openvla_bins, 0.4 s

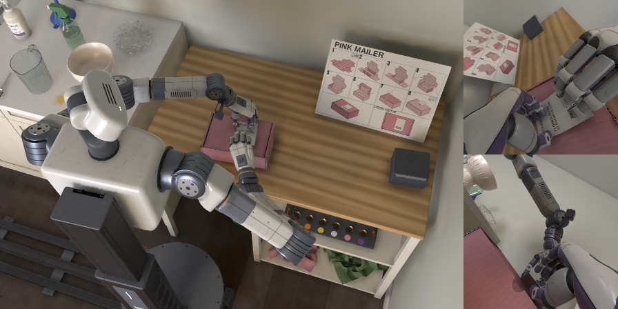R 28 -51 1782, 9 -54 84, -37 -80 -47, 22, tips 14 26 124, 21 63 126, 5 62 125, -13 63 121, -27 65 109. L 44 -110 1833, -2 52 85, -100 -5 1, 27, tips 16 -26 124, 21 -67 126, 4 -68 125, -13 -68 121, -28 -70 109. Base. Camera 2399, -7 -52 -85

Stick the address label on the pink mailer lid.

127 131 125 128 128 128 44 128 129 128 128 128 128 128 128 128 128 128 128 128 128 128 128 128 128 128 128 128 65 128 129 128 128 128 128 128 128 128 128 130 128 128 130 128 128 128 128
